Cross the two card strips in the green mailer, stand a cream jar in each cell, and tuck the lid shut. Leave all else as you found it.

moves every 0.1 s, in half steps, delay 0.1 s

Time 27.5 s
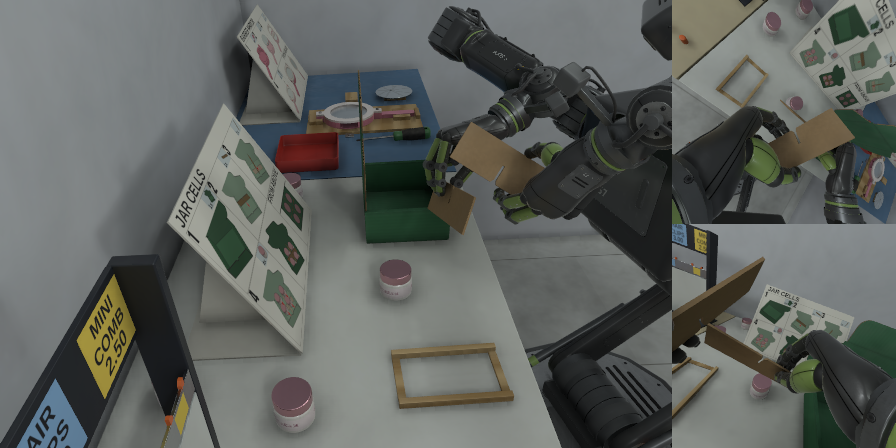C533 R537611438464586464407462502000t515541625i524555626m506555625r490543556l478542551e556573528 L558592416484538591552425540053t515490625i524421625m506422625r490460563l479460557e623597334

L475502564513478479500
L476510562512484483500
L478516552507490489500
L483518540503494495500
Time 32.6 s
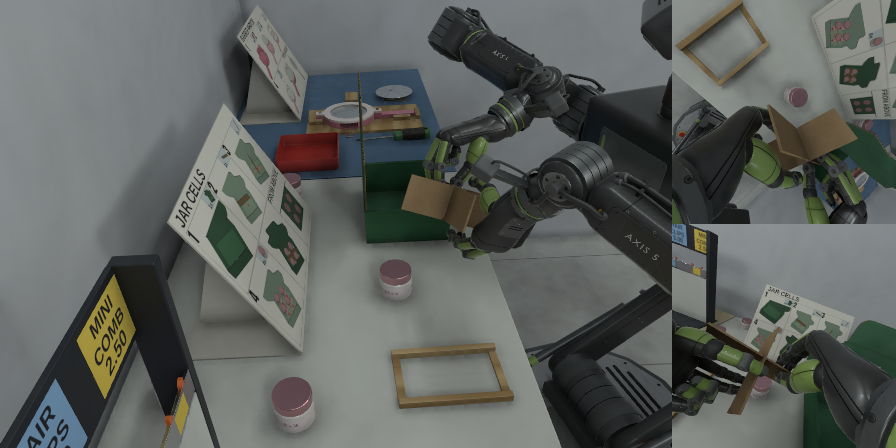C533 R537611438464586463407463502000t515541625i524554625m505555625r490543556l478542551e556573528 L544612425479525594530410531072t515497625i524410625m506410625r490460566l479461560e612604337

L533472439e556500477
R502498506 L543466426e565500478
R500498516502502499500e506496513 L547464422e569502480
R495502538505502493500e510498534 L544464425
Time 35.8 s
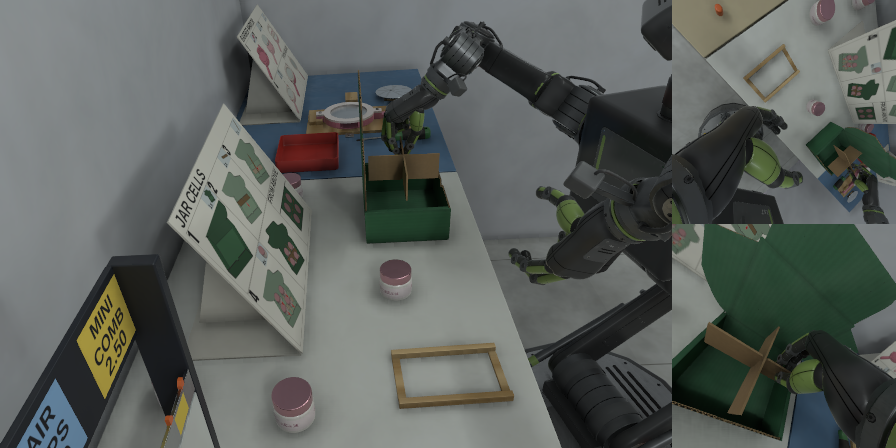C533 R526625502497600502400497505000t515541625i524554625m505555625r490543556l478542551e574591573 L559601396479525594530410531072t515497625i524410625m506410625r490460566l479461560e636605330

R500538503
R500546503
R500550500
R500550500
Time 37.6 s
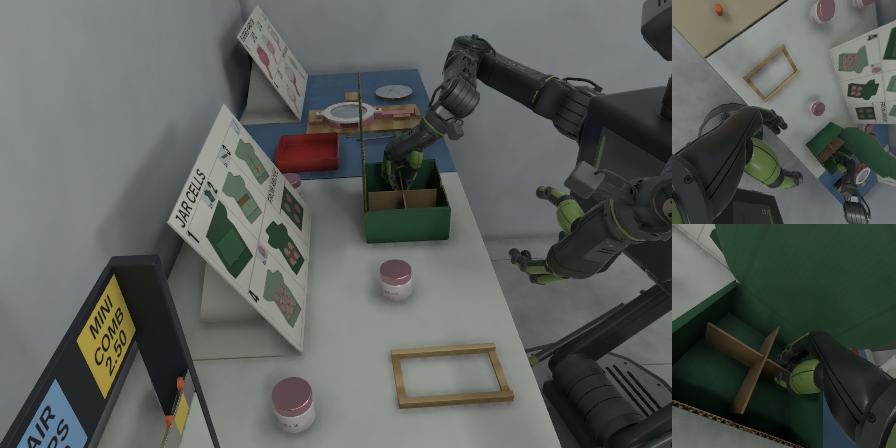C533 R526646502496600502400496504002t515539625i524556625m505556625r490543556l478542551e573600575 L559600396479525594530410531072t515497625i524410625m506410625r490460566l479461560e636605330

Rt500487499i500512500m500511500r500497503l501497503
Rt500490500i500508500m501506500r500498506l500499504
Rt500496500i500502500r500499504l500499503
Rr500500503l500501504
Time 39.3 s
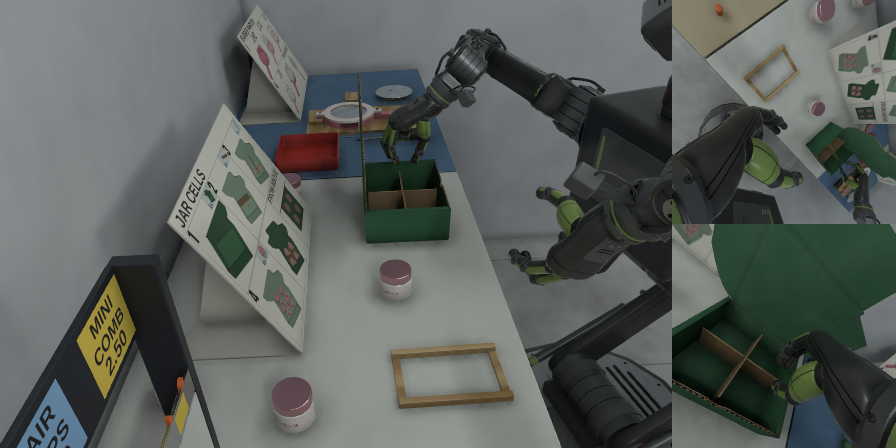C533 R529629508491600503401492492024t515527624i524566625m506566625r490540566l479539559e582598581 L559601396479525595530410531072t515497625i524410625m506410625r490460566l479461560e636605330

R536448566507466512500
R536450566507464512500
R531452566506464511500
R519454564508464509500
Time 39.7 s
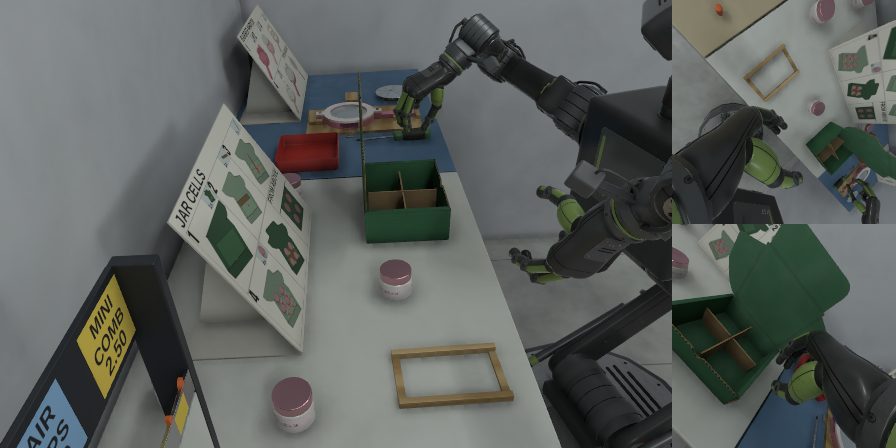C533 R537618522481598503407484466024t515527624i524566625m506566625r490540566l479539559e598609590 L559600396479525595530410531072t515497625i524410625m506410625r490460566l479461560e636605330

R495464561511466504500
R462476557514468499500
R431488554516468494500
R413496551518470490500
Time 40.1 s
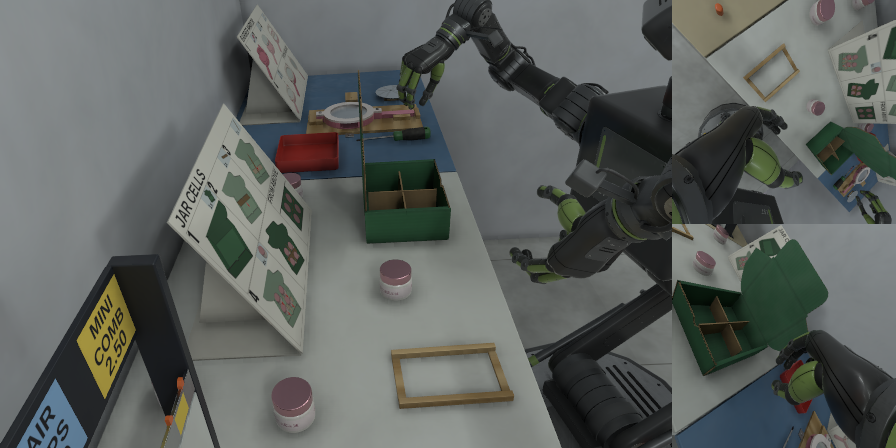C533 R535610536477597504420484442024t515527624i524566625m506566625r490540566l479539559e604614592 L559600396479525594530410531072t515497625i524410625m506410625r490460566l479461560e636605330

R404498550518470490500
R404498550519470492500
R406500546519470492500e436446467
R407502541519468492500
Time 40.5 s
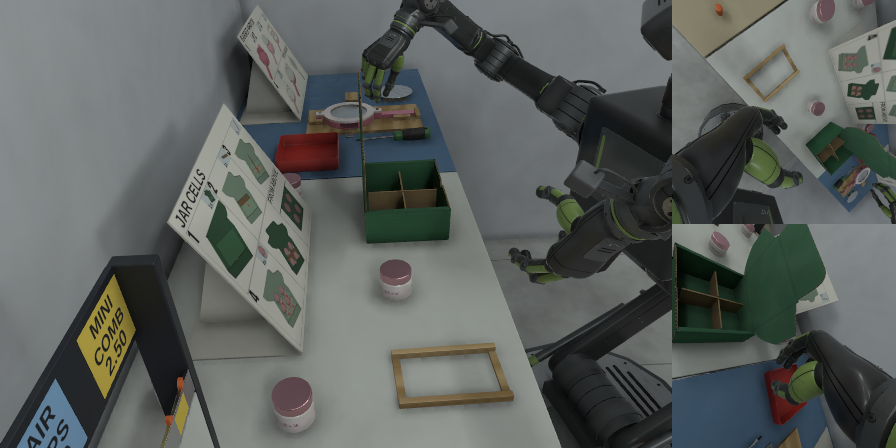C533 R516609548482598512435497424024t515527624i524566625m506566625r490540566l479539559e593605588 L559600396479525594530410531072t515497625i524410625m506410625r490460566l479461560e636605330

R414508521516468497500
R423522491511468504500
R431532466505468509500
R439540444500466513500
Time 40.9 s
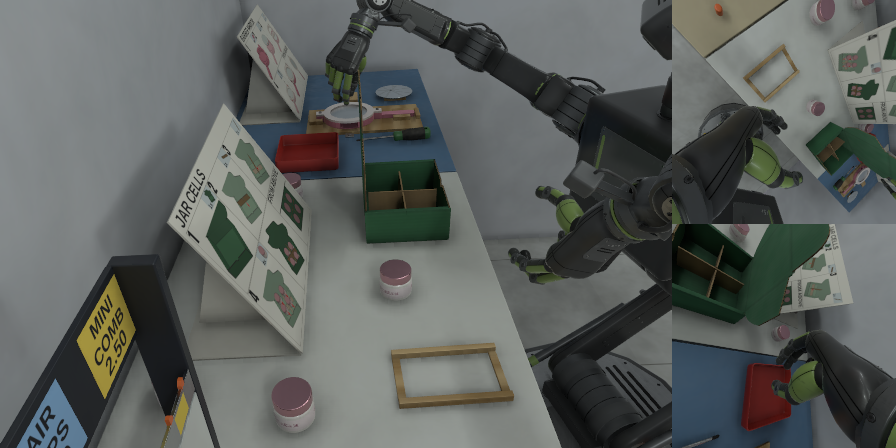C533 R496612552481597517456507411024t515527624i524566625m506566625r490540566l479539559e578596578 L559600396479525594530410531072t515497625i524410625m506410625r490460566l479461560e636605330

R441546432499466514500
R442548429499466514500
R443546430497466515500e453510458
R444546429497464515500e452512451
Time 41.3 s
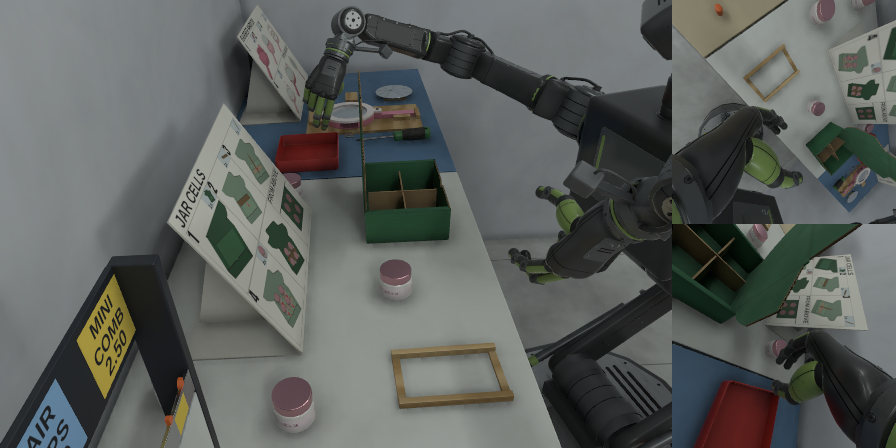C533 R482622539469595510480504402024t515527624i524566625m506566625r490540566l479539559e568598570 L559600396479525594530410531072t515497625i524410625m506410625r490460566l479461560e636605330

R444546432497466515500e449518444
R447546435496468514500e447522435
R456538446497472513500
R470524460499480508500
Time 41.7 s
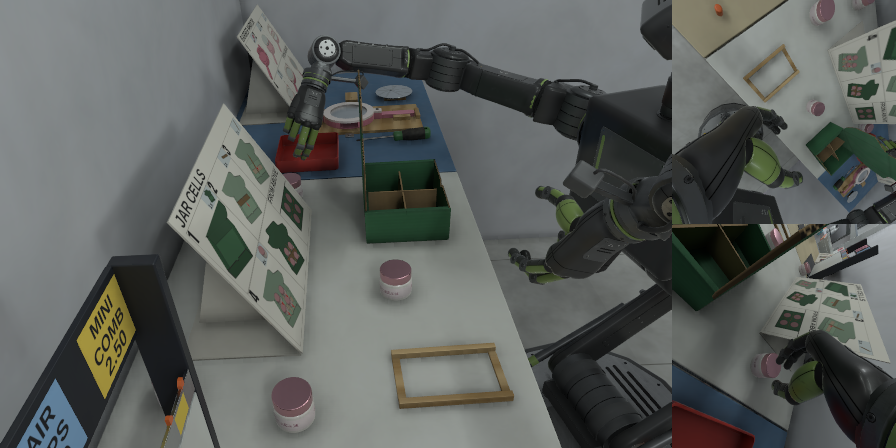C533 R469633523458591498505500400024t515527624i524566625m506566625r490540566l479539559e556602557 L559600396479525594530410531072t515497625i524410625m506410625r490460566l479461560e636605330

R485512479499490506500
R496504493500496503500
hold
hold
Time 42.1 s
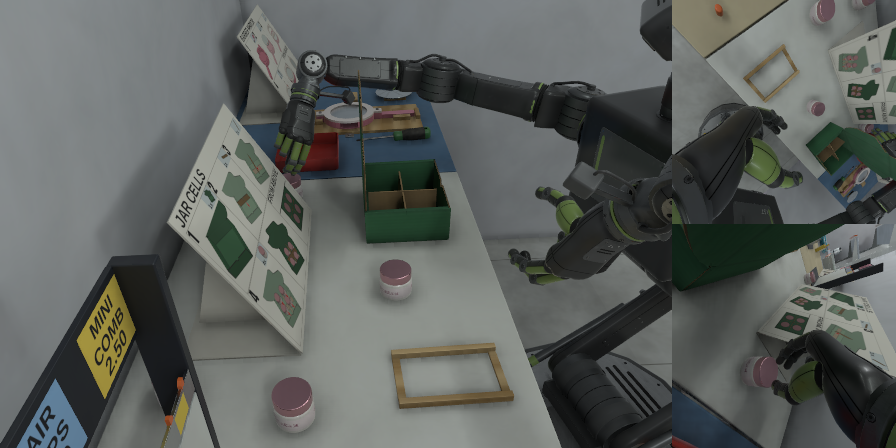C533 R464637517455589493515500401024t515527624i524566625m506566625r490540566l479539559e552604550 L559601396479525594530410531072t515497625i524410625m506410625r490460566l479461560e636605330

hold
Rt500488500i499513500m500513500
Rt500481500i499520500m500520500
hold
R500496500
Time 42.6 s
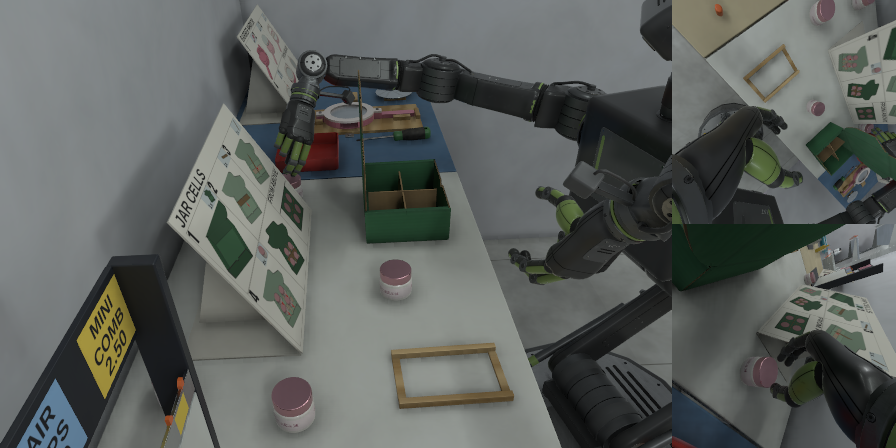C533 R464637517455589493515500401044t515518624i524576626m506577625r490540566l479539559e552604550 L559601396479525594530410531072t515497625i524410625m506410625r490460566l479461560e636605330

hold
hold
hold
hold
hold
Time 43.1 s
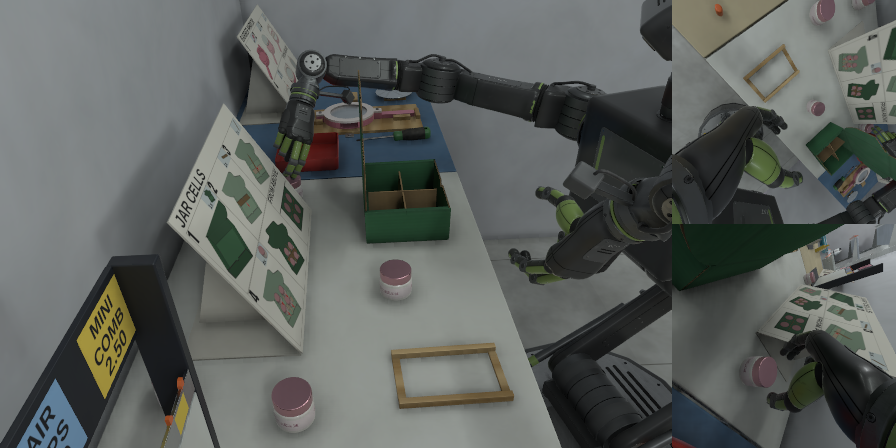C533 R464636517455589493515500401063t515508624i523586625m506586625r490540566l479539559e551604549 L559601396479525594530410531072t515497625i524410625m506410625r490460566l479461560e636605330

R502500499
hold
R502500499
R499500498
R499500498
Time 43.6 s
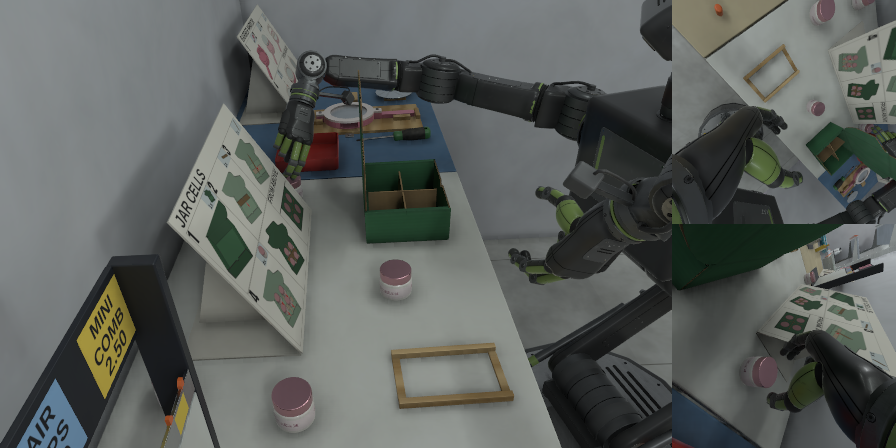C533 R464637517455589493515500401063t515508624i523586625m506586625r490540566l479539559e551604549 L559601396479525594530410531072t515497625i524410625m506410625r490460566l479461560e636605330

R500500497
hold
R500500497
R500502497
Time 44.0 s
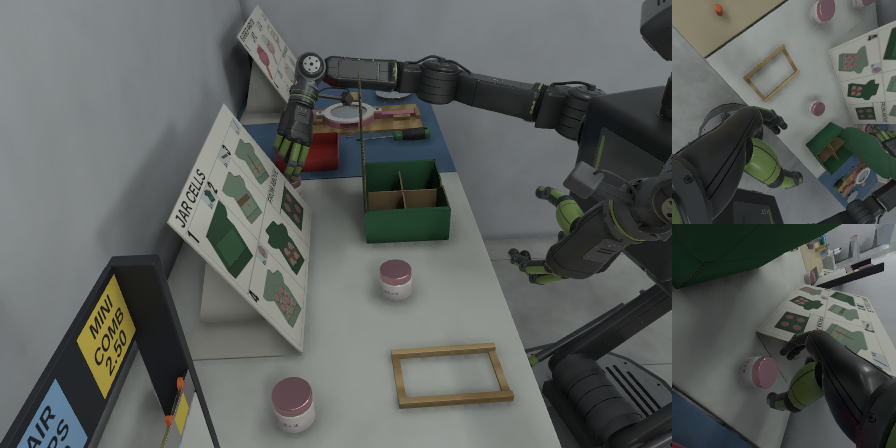C533 R464637516455589493515500401063t515508624i523586625m506586625r490540566l479539559e551604548 L559601396479525594530410531072t515497625i524410625m506410625r490460566l479461560e636605330

R500508497
R502514499
R501522502
R501526502
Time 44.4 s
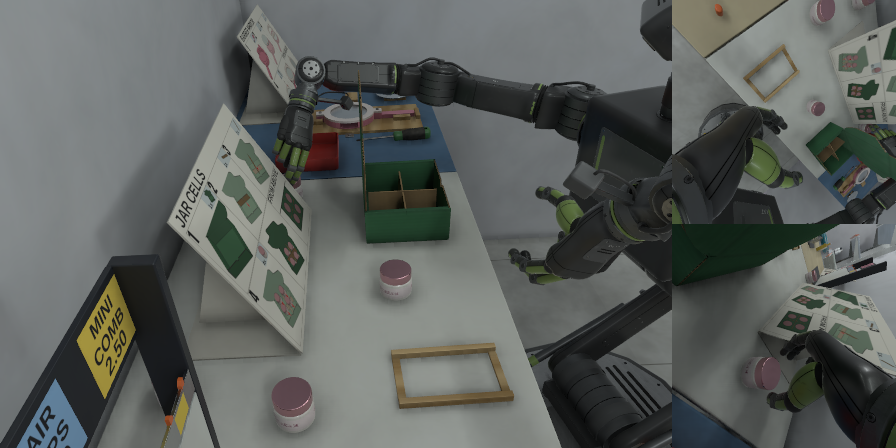C533 R463640516455589493515500401063t515508624i523586625m506586625r490540566l479539559e551605548 L559601396479525594530410531072t515497625i524410625m506410625r490460566l479461560e636605330

R501524502
R503518500
R503508500
hold
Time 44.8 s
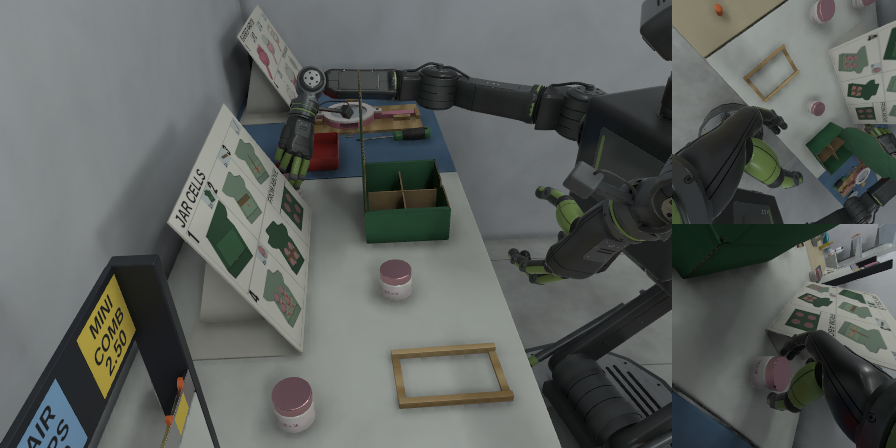C533 R463645516455589493515500401063t515508624i523586625m506586625r490540566l479539559e551608549 L559601396479525594530410531072t515497625i524410625m506410625r490460566l479461560e636605330

hold
R502498499
hold
Rt500506500i500495500m500495500
hold
Rt500506500i500495500
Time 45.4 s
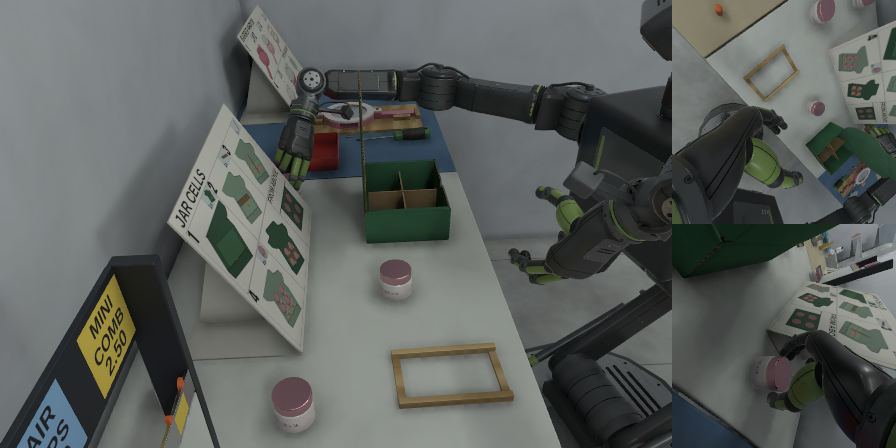C533 R463646516455589493515500401059t515510624i523583625m506584625r490540566l479539559e551608549 L559601396479525594530410531072t515497625i524410625m506410625r490460566l479461560e636605330

Rt500505500i500495500m500495500
Rt500499500i500495500m500495500
Ri500499500
Ri500501500m500495500
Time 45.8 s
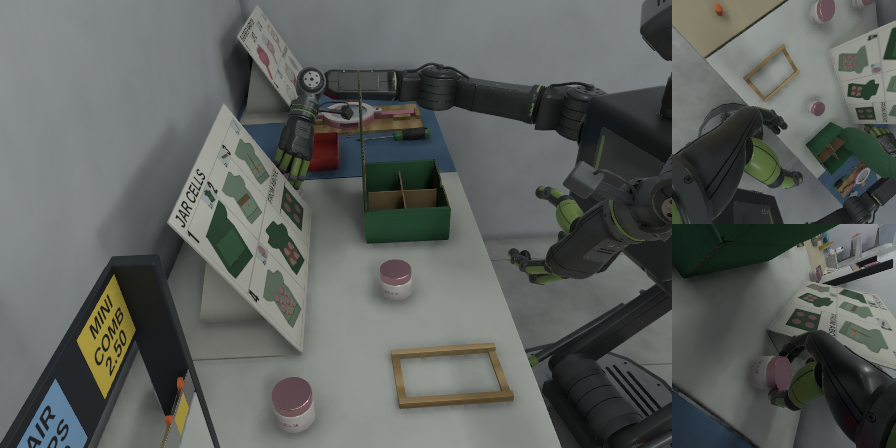C533 R463646516455589493515500401051t515512624i523579625m506578625r490540566l479539559e551608549 L559601396479525594530410531072t515497625i524410625m506410625r490460566l479461560e636605330

hold
Rt501503500i500499500m500499500
Rt501508500i500496500m500499500r500500499l500500499
Rt501513499i500494499m500497499r500500497l500500497
Ri500494500m500495499l501500497
Rt500512498i500493499m500493498r500500497
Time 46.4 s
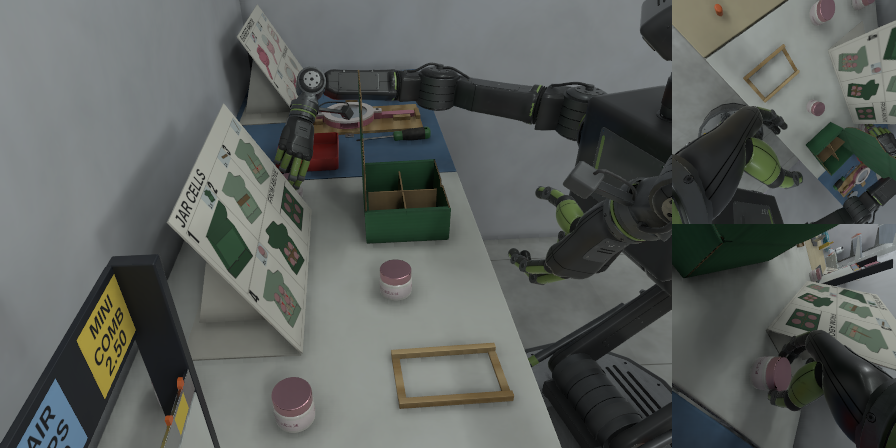C533 R463645516455589493515500401049t515513624i523578625m506577625r490540565l479539558e551608549 L559601396479525594530410531072t515497625i524410625m506410625r490460566l479461560e636605330

Rt500512499r500500497l501501498
Rl500500498
Rr500500497l500500498
Rr500500497l500500498
hold
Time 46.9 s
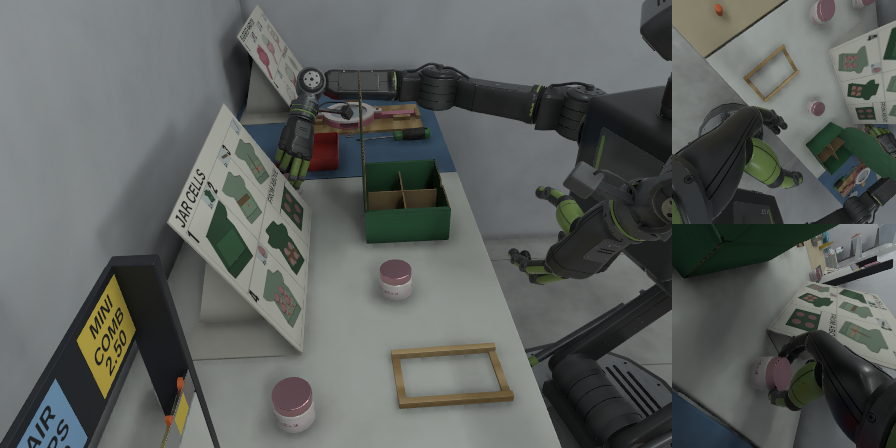C533 R463646516455589493515500401048t515513624i524577625m506576625r490540561l479539555e551608549 L559601396479525594530410531072t515497625i524410625m506410625r490460566l479461560e636605330

Rr500501497l500501498
R504498502
hold
hold
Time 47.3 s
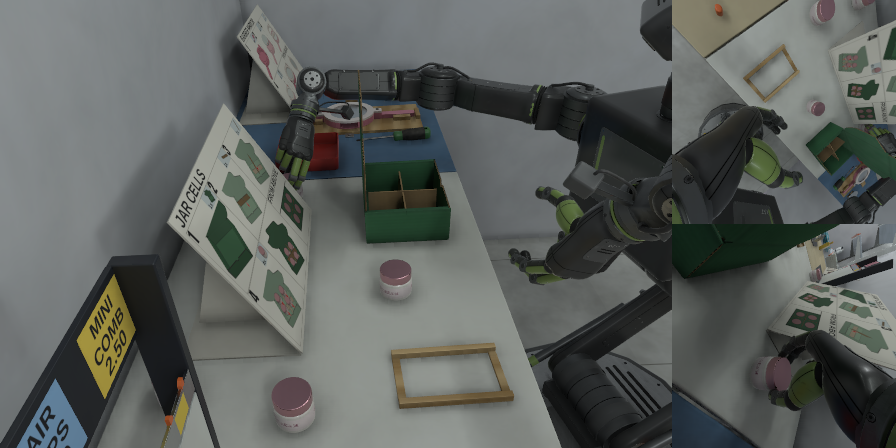C533 R463646516455589493515500401048t514513624i524577625m506576625r491541557l479540552e551608550 L559601396479525594530410531072t515497625i524410625m506410625r490460566l479461560e636605330

Rt501513499r499501499l500501499
hold
R502496499
R502488499
R501478502r500501499l500501500
R506460508498502501500
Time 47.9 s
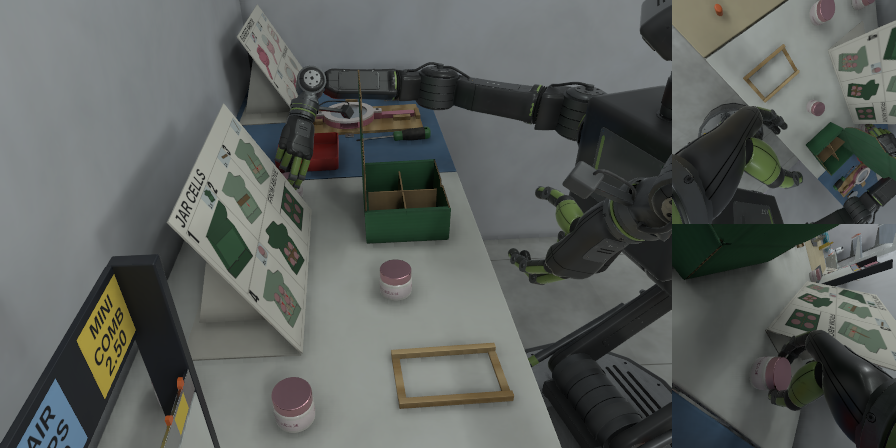C533 R463644516455589493515500401048t515513625i524577625m507576625r490542556l478541551e551608550 L559601396479525594530410531072t515497625i524410625m506410625r490460566l479461560e636605330

R514442517497506503500
R524424532495510507500e532470549
R531414544492514509500e544468563
R535410552492516509500
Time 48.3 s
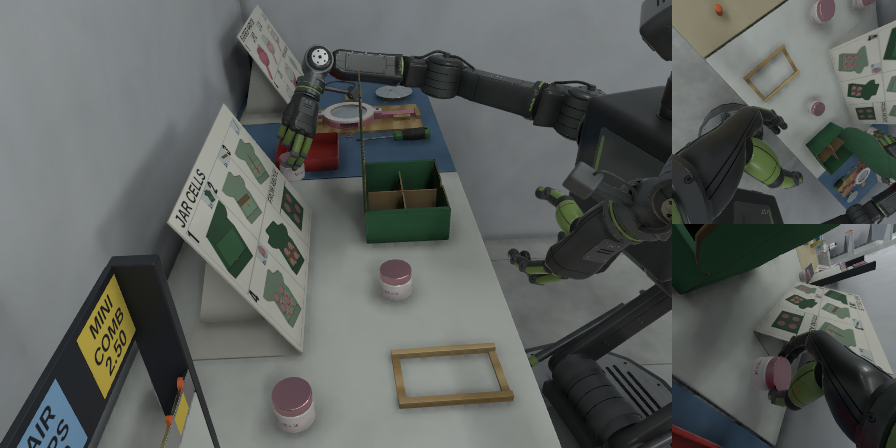C533 R466631521452587493510498400048t515513625i524577625m507576625r490543556l478542551e555603555 L559601396479525595530410531072t515497625i524410625m506410625r490460566l479461560e636605330

R536410553492518509500
R535410552490518510500
R536410553490518510500
R538410552492518512500
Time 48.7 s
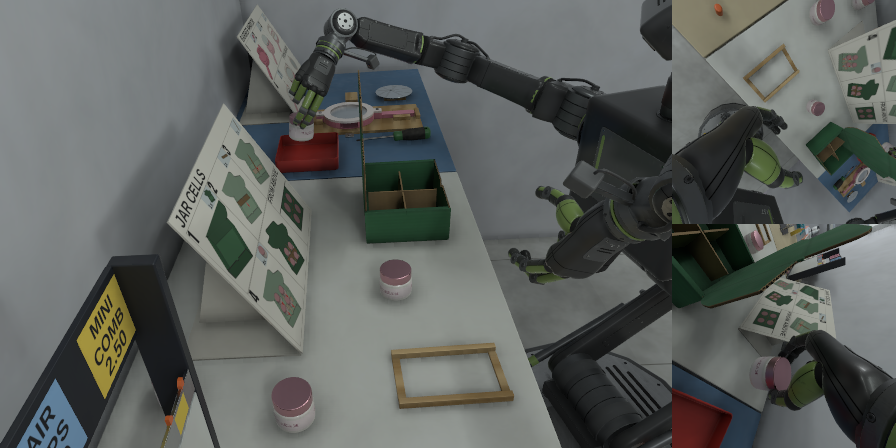C533 R473612533444583495496491400048t515513625i524577625m507576625r490543556l478542551e565599568 L559600396479525594530410531072t515497625i524410625m506410625r490460566l479461560e636605330

R541414549493516511500e546484534
R550428545495516507500
R563448536498514504500
R582476524503510503500
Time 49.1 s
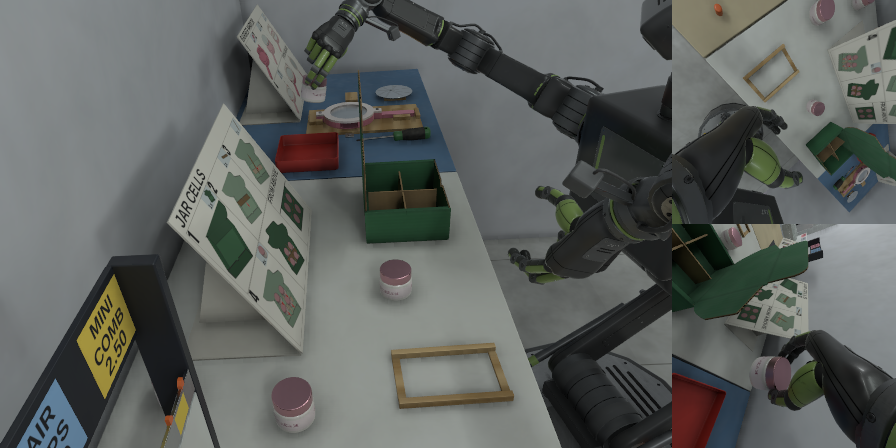C533 R483595543439579499484486402048t515513625i524577625m507576625r490543556l478542551e575596576 L559600396479525594530410531072t515497625i524410625m506410625r490460566l479461560e636605330

R598498515507508499500
R605510512507508496500
R607514508509508495500
R606516506509506495500 L502498499
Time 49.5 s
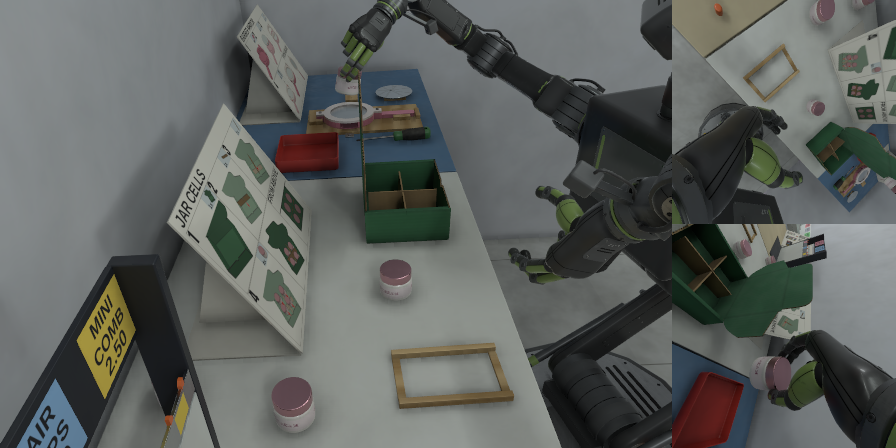C533 R504596547439579507478491403048t515513625i524577625m507576625r490543556l478542551e589603586 L559600396479525594530410531072t515497625i524410625m506410625r490460566l479461560e636605330

R605516505509506495500
R591518495508508494500
R569524477505512491500
R532532451502516490500
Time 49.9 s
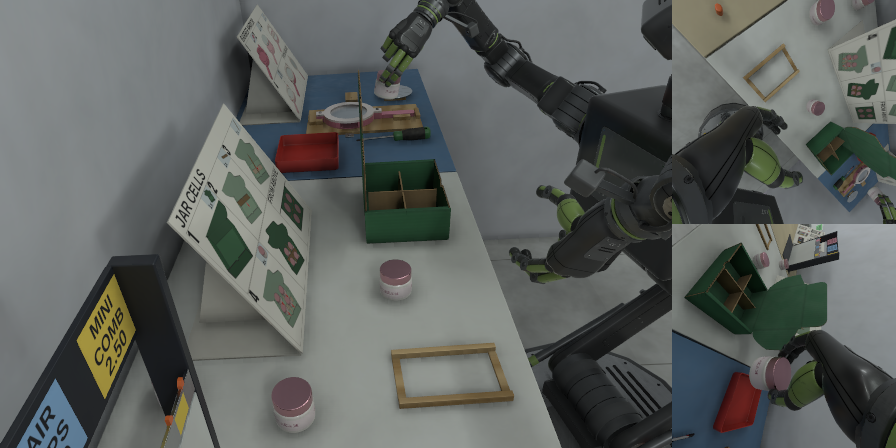C533 R525600548442580516471498404048t515513625i524577625m507576625r490543556l478542551e602611591 L559600396479525594530410531072t515497625i524410625m506410625r490460566l479461560e636605330

R500538428498518491500t502513498i499494499m500495499
R482544412495520488500
R474546405495522488500
R471544402495522491500e444460476
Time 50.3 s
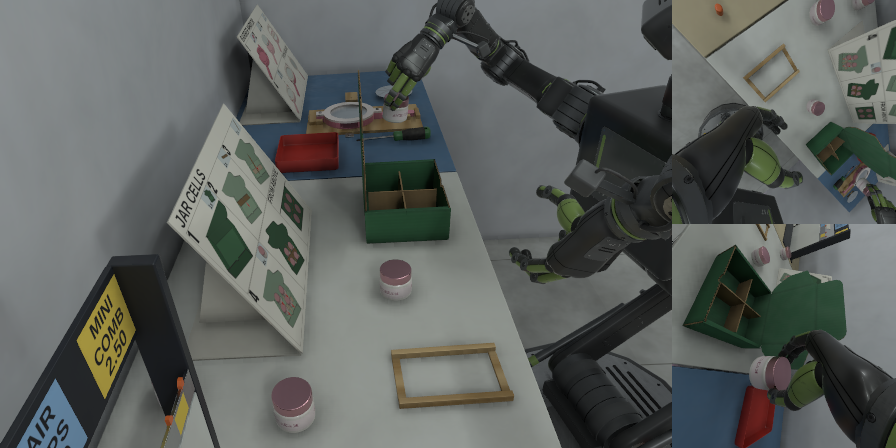C533 R526609532451584523457500410048t516514624i524578625m507576625r490543556l478542551e599610590 L559600396479525594530410531072t515497625i524410625m506410625r490460566l479461560e636605330

R471544405494522492500
R474540412494522492500
R478538423495518491500
R484526446496512495500t499512499m500494499
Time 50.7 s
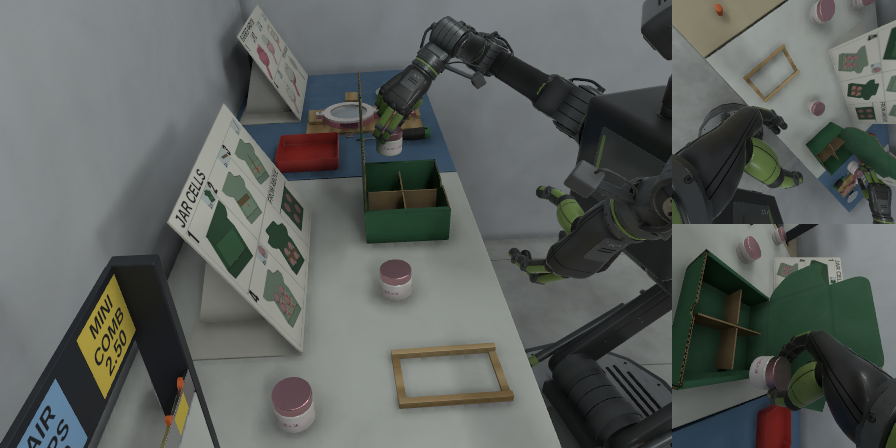C533 R520620512462588527443500418048t516514624i524578625m507576625r490543556l478542551e586601584 L559600396479525594530410531072t515497625i524410625m506410625r490460566l479461560e636605330

R492514468497508500500
R497502487
R500498497
hold
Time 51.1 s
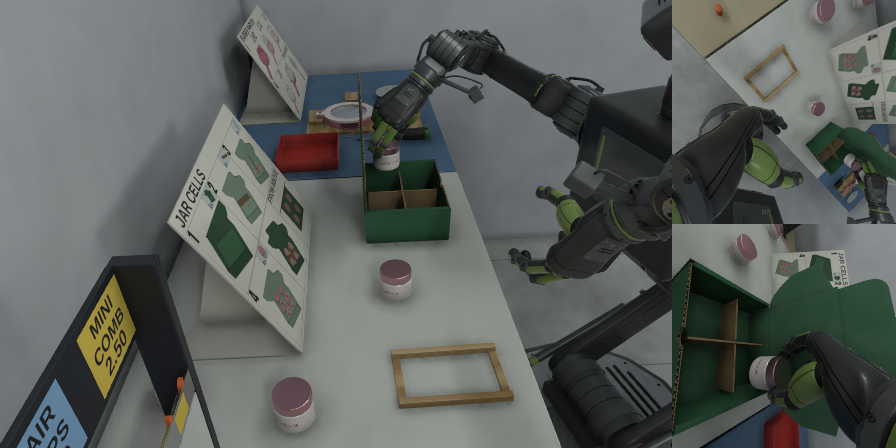C533 R518623506464589528438500421048t515513624i524577625m507576625r490543556l478542551e579598579 L559600396479525594530410531072t515497625i524410625m506410625r490460566l479461560e636605330

hold
R498502501
R494508499
R492520499
R492532499
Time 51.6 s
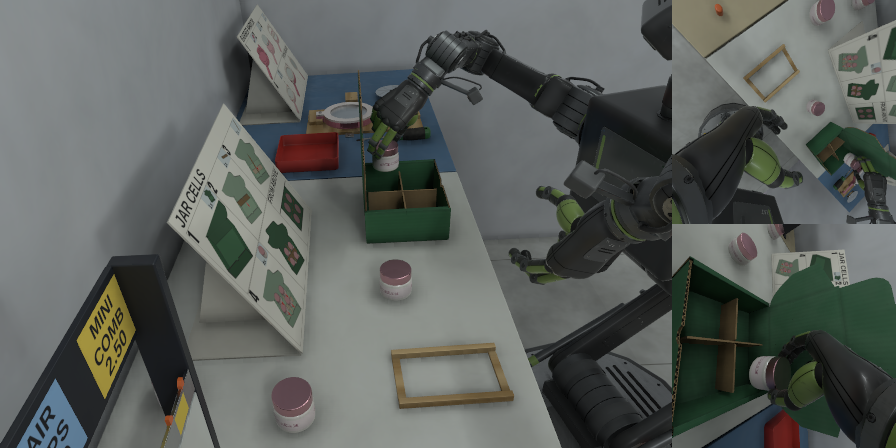C533 R517624506464589528439500421048t515513624i524577625m507576625r490543556l478542551e579599579 L559600396479525594530410531072t515497625i524410625m506410625r490460566l479461560e636605330

R494546499
R497552500
R500554500
R501550502
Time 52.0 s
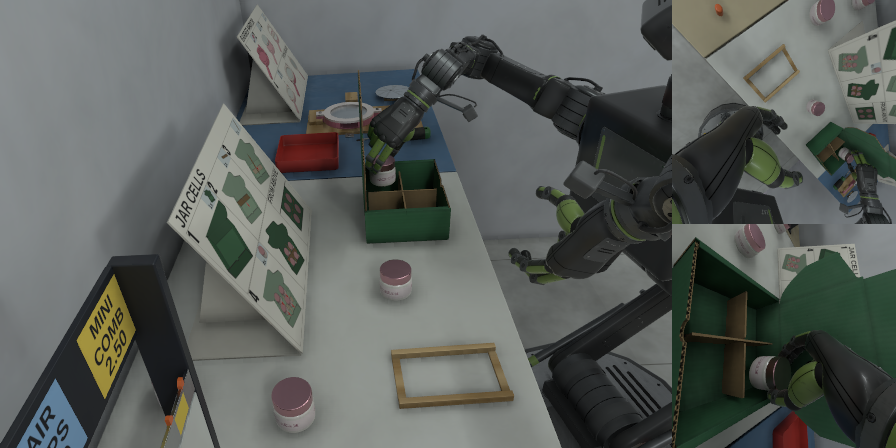C533 R516633506464589528439500421048t515513624i524577625m507576625r490543556l478542551e578602580 L559600396479525594530410531072t515497625i524410625m506410625r490460566l479461560e636605330

R501540502
R502530499
R500520500
R501512502
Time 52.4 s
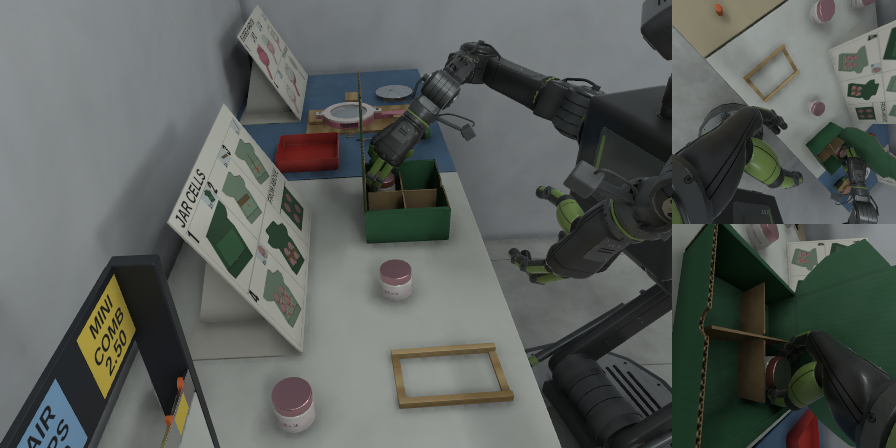C533 R516643506464589528439500421048t515513624i524577625m507576625r490543556l478542551e579605581 L559600396479525594530410531072t515497625i524410625m506410625r490460566l479461560e636605330

hold
hold
Rt500509499i499496500m500496499 L494500499496504501500t500496500i500505500m500504500
Rt500503500i500499500m500498500 L486504496491510505500t500492500r500500499l500500499
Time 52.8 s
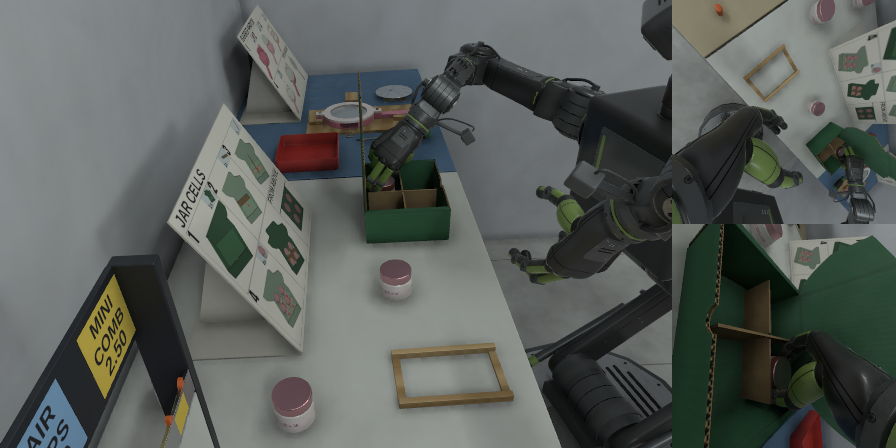C533 R516645506464589528439500421048t515513624i524577625m507576625r490543556l478542551e579606581 L559600396479525594530410531072t515497625i524410625m506410625r490460566l479461560e636605330

Rt500499500i500501500m500501500 L474508490486516509500t500496500i500504500m500504500r501500500
R500492500t500497500i500503500m500503500 L466512490483520511500t500491500i500505501m500505500r500500499
R500478500 L460512489480524514500t500501500i500500501m500501500r500500501l501500500
R501462502499500498500e502484499 L459514487477526513500i500499500
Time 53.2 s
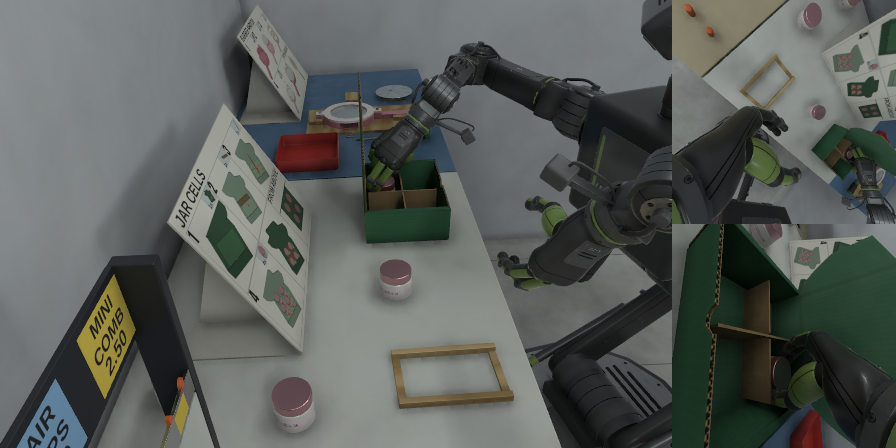C533 R516644506464589528438500421052t515512624i524579625m507578626r490543556l478542551e579606581 L554603394488533594539415535061t515490625i524415625m506414625r491460566l478461559e630604331

R505442506t500501500m500503500r500499502l500499501e506478501 L459514487477526513500
R511426514496500498500r500498506l501498505 L459512487477526513500
R527422532492498499500r500499505l500499503 L459512487477526516500
R540428552486496499500r500499503l501498505 L460512489477526516500
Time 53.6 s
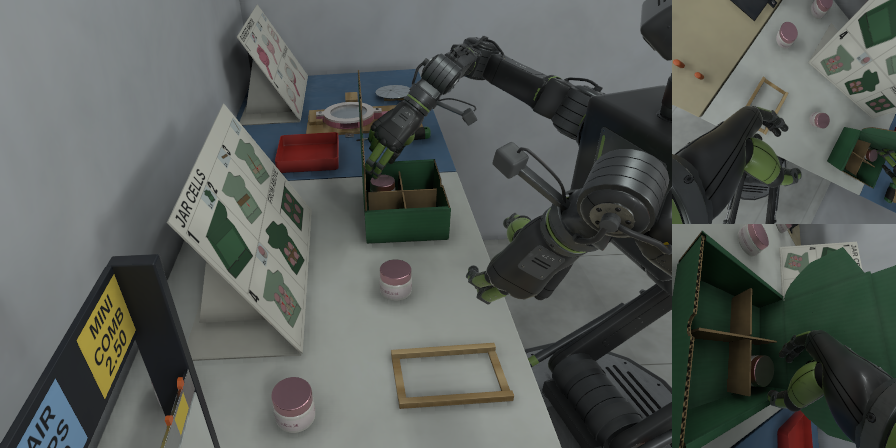C533 R517633507465590526439499421055t515511624i524581625m507581625r490541558l478541552e581602581 L545606391502548588555426539062t515492625i524414625m506415625r490460566l479461559e620603334

R552434566480494498500m499500500r500500502l501499504 L460512489479526515500
R557440575476492496500r500500502 L460512489477526513500
R555452576475492495500r500500502l500499502 L460514489476526515500
R553462573472494494500r500500502l500500502 L460514489477526516500
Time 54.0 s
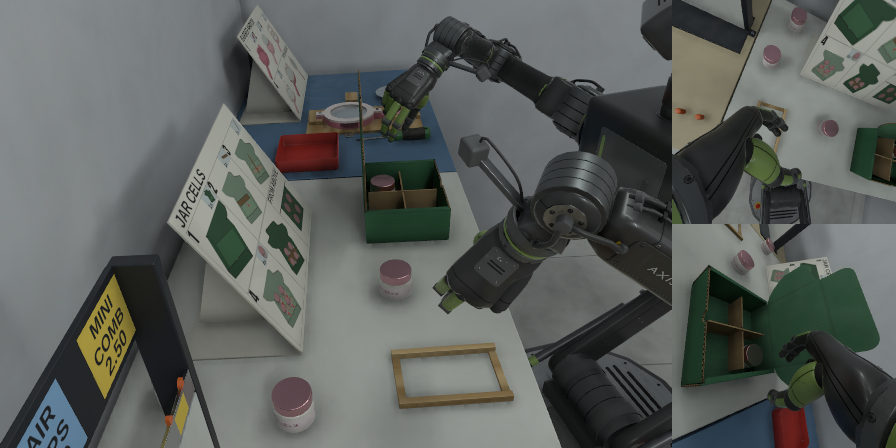C533 R527618520465593512442489419054t515512624i524581625m506582625r490541562l479539558e596609589 L536610388513562577570439537063t515492625i524414625m506415625r490460566l479461559e611602338

R549476569468494493500r500500502 L460514489479526515500
R546486566467494491500r500500502 L460514489477526513500e472488520
R542492564467494491500r500500502e554552502 L460514489477526513500
R540494561465496492500 L461512488477526516500
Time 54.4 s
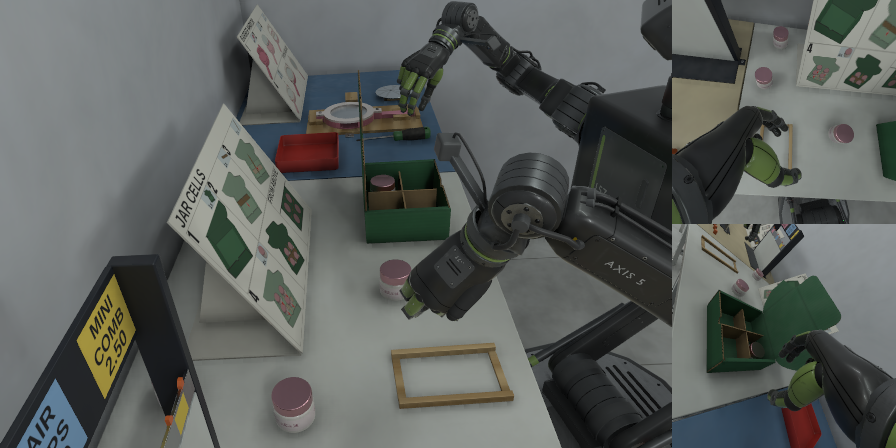C533 R538613535469594488445472421054t515512624i524581625m506582625r490541565l478539560e612619593 L527614385520576562583454530063t515492625i524414625m506415625r490460566l479461559e604600342

R529496548472496494500 L461514488477526516500
R522496533482496494500 L461514488479526515500
R513498515491498495500 L460516486479526515500
R504498505 L460516486479526515500
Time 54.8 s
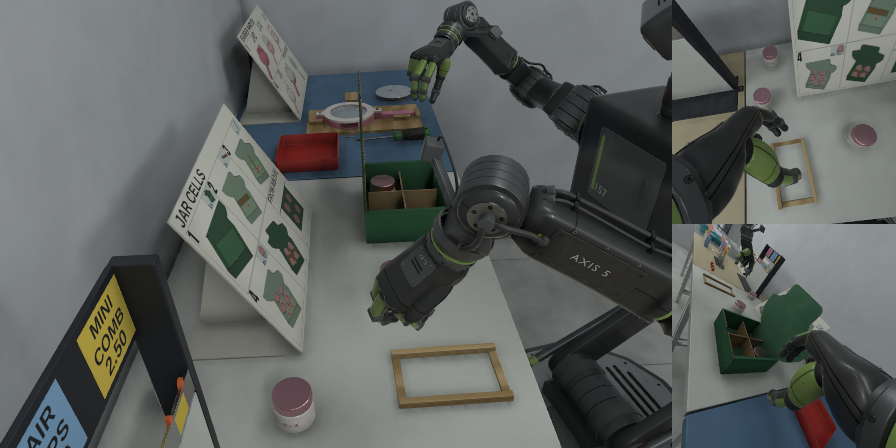C533 R545612545474591468446459427054t515512624i524581625m506582625r490541566l479539560e621628593 L518618382521587544593468518063t515492625i524414625m506415625r490460566l479461559e598600347

L461516488479526515500
R500498497500500500500 L463516489477526513500
L463514489476526515500
L464514488477526516500
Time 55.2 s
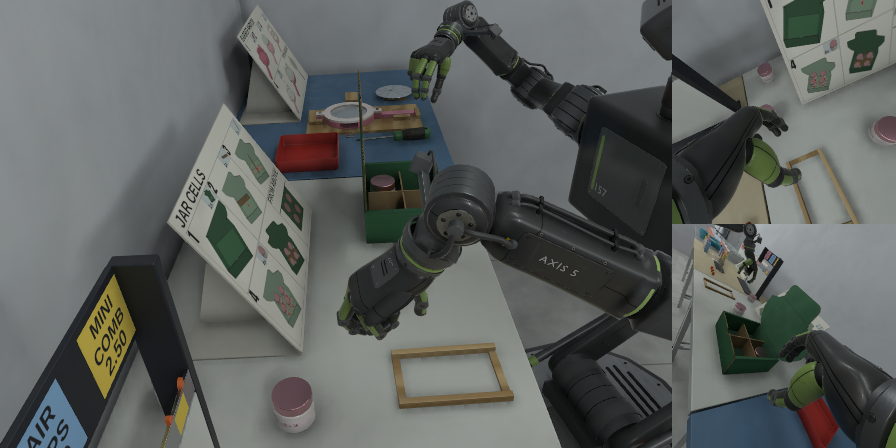C533 R545612545475591466446458427054t515512624i524581625m506582625r490541566l479539560e621628593 L509622379519595524598480503063t515492625i524414625m506415625r490460566l479461559e593600352

L464516488479526515500
L463518486479526515500
L463516486479526515500
L464516488479526515500
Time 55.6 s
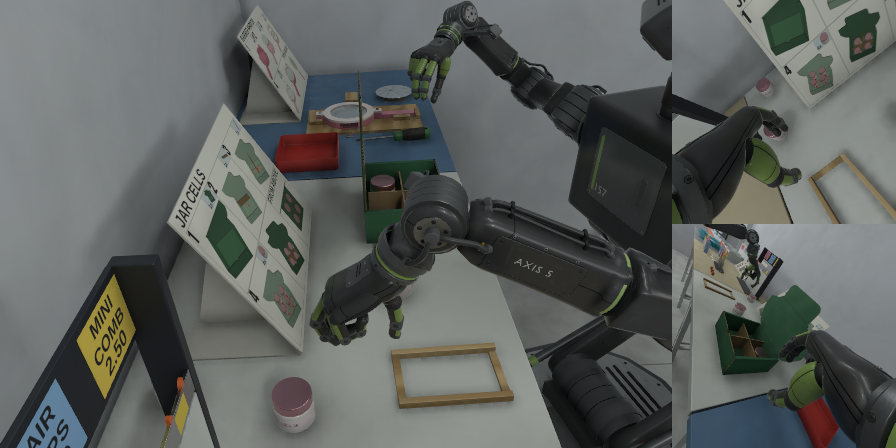C533 R545612545475591466446458427054t515512624i524581625m506582625r490541566l479539560e621628593 L500626376510599504599491486063t515492625i524414625m506415625r490460566l479461559e589601355

L464516488477526516500
L464516488479526515500
L465516485477526513500
L464518488477528513500e487504516
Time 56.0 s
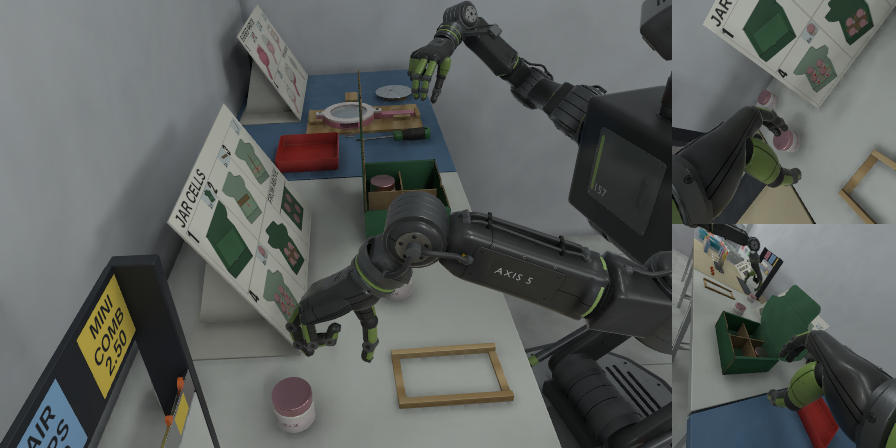C533 R545612546475591466446458427054t515512624i524581625m506582625r490541566l479539560e621628593 L491630373498599487594497467063t515492625i524414625m506415625r490460566l479461559e585603359

L464518488479528515500
L466516487479526515500
L467518485479524515500
L470514489480524514500
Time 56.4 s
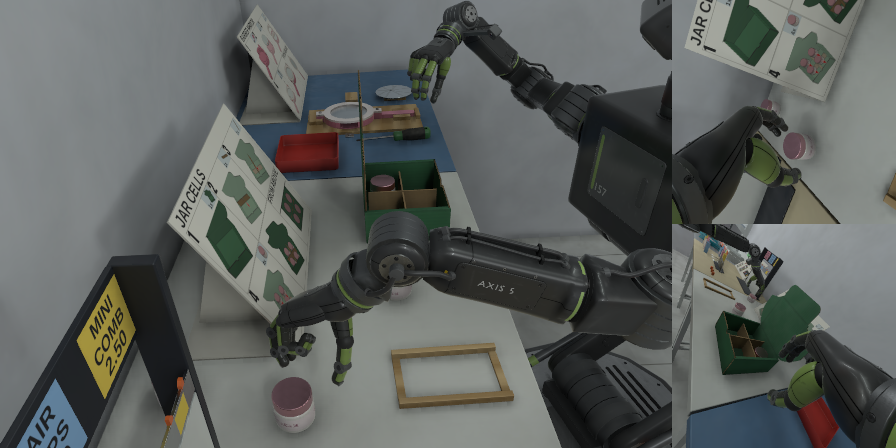C533 R545612545475591466446458427054t515512624i524581625m506582625r490541566l479539560e621628593 L482634370484595472586500449063t515492625i524414625m506415625r490460566l479461559e582605362

L478510492485518510500
L486506493491512508500
L495502497
hold
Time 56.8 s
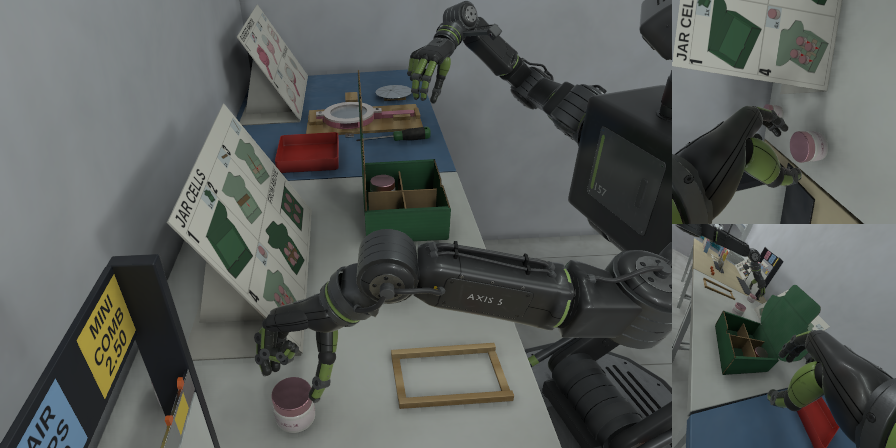C533 R545612545475591466446458427054t515512624i524581625m506582625r490541566l479539560e621628593 L477636368472589465578500437063t515492625i524414625m506415625r490460566l479461559e580607365

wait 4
R503498497 L503498497
hold
L503498497
hold
hold
L500502500
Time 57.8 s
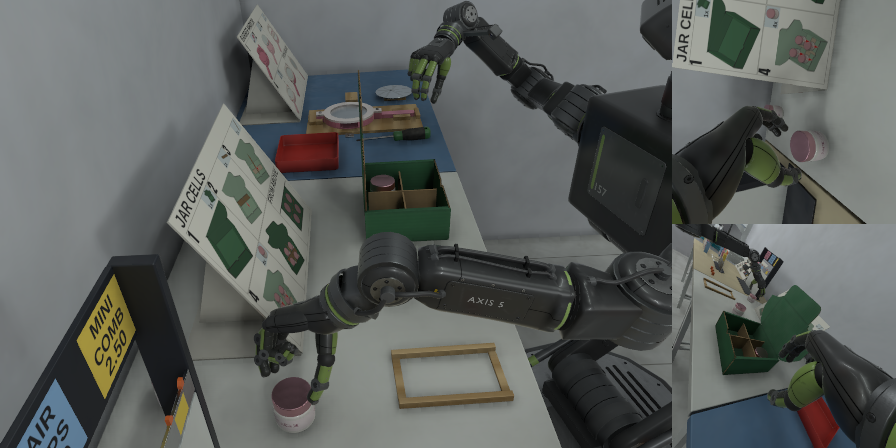C533 R545612545475591466446458427054t515512624i524581625m506582625r490541566l479539560e621628593 L476637368471589465578500437063t515492625i524414625m506415625r490460566l479461559e581607364

L498510501
L498520501
L498526501
L498526501
